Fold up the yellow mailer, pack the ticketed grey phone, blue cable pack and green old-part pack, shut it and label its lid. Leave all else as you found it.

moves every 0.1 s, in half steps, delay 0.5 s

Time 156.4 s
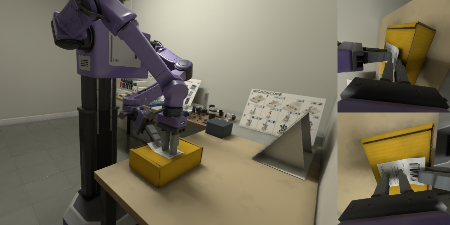C513 R509563393502600498427502568028e448450389 L498559404559547434466588532011e522493487

R498484501 L477470547e514478503
R493468505500500500500 L484462566
R478462521 L513456582
R464474535 L539456594
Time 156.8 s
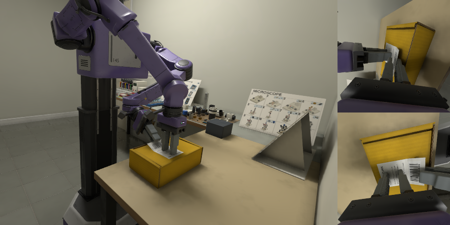C513 R509563393502600498427503568028e448450389 L498559404559547434466588532011e522492487

R461502538 L556456601
R470526528 L565456600500498500540
R483540517 L569456594500498500540e564446585
R493536505 L573454588500498500540
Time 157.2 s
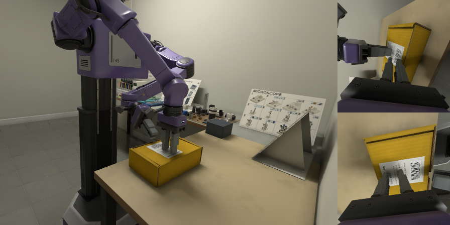C513 R509561394502600498426503568028e447448389 L494555411558547434466588532011e524489488

R498522501 L575456581500498500540
L568458569499498498538
L553470551
L535482530
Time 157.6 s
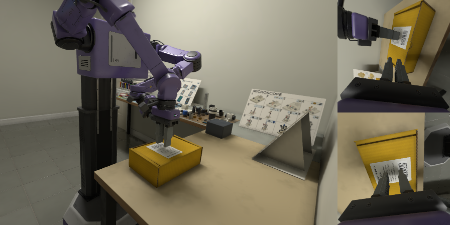C513 R503559399502600498427503568028e446442391 L501547428558547433466588532026e535479497

L518492515
hold
hold
hold
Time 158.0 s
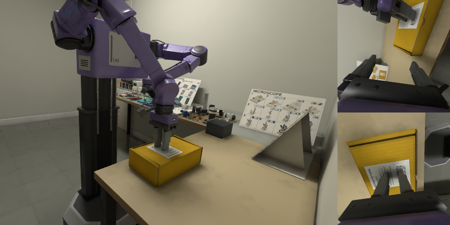C513 R502563400502600498427503568028e447444391 L514539443558547434465588532094e544470514

hold
hold
L503502497
hold
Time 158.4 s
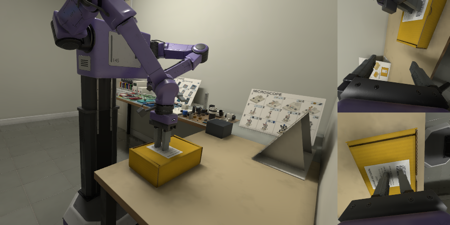C513 R502563400502600498427503568028e447444391 L518537447559546434466589531094e546467521

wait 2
R500492500 L502500499
R497472499
R488444490e465464485 L502500499
R473422478500500500540e445450478
